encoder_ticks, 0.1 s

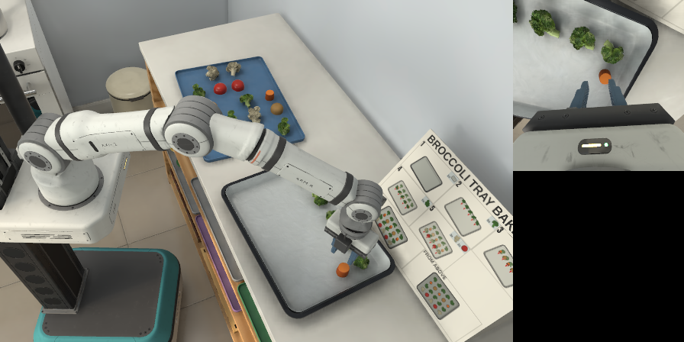R joints 15 60 52 0 67 -64, 760 -184 76, 1 1 -100, 76 -65 0, 37. Torso joints 534. Base. Camera 514 -705 1030, 3 63 -78, 100 0 4
2217,2736,2645,2052,2809,1316,37,534,0,0,2048

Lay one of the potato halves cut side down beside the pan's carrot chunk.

2184,2648,2786,2053,2756,1354,57,534,0,0,2048
